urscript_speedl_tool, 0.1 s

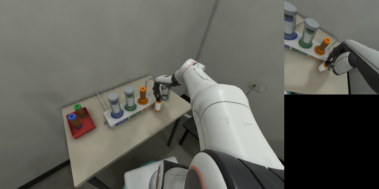R 114 471 504, -2 100 4, -44 -5 90, 13, tips 20 50 176, 35 85 178, 8 84 177, -14 60 80, -31 59 73. Camera 609, 0 67 75, 100 0 0

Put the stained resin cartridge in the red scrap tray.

speedl(in_tool([0.007, 0.007, -0.095, 0.10, -0.06, 0.00]), a=5)
rq_move(177)
set_thumb([0.000, -0.064, 0.010])
set_index([0.000, 0.062, 0.000])
set_middle([0.000, 0.052, 0.010])
set_ring([0.000, 0.000, 0.000])
set_little([-0.001, -0.023, 0.015])
